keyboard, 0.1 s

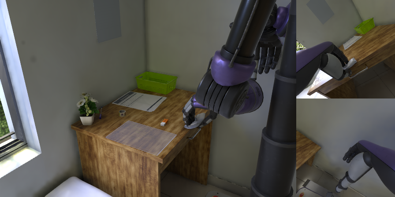R 547 429 1271, 0 100 0, 52 0 86, 118, tips 16 -21 214, 37 123 219, 7 123 219, -22 124 213, -48 128 191. L 237 676 1197, -31 93 22, 78 38 -51, 25, tips 26 -51 218, 37 -101 219, 7 -103 219, -22 -102 213, -49 -106 191. Camera 1445, -1 41 91, 100 2 0

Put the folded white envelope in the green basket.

L> a1 r2 k2 l2 x1
